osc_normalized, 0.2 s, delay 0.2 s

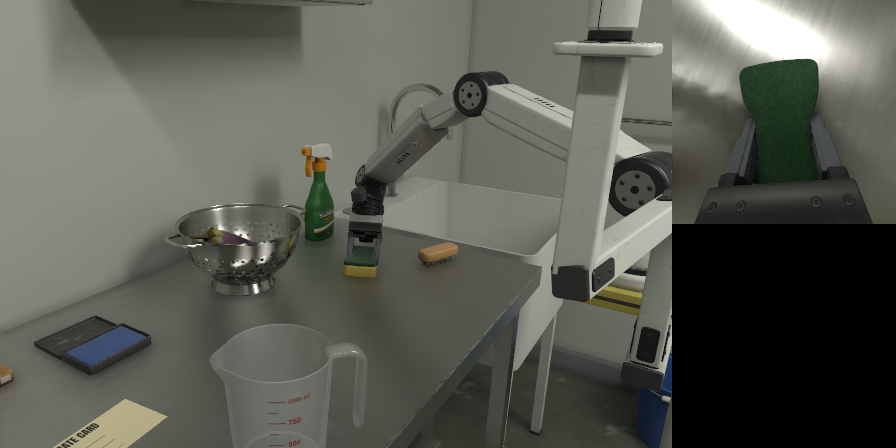R 608 -30 921, -29 64 -71, 91 42 1, 43. Camera 32 937 1374, 52 -79 -32, -83 -56 1

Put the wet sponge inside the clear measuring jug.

[-0.104, -0.045, -0.004, 0.000, 0.000, 0.000, -0.20]
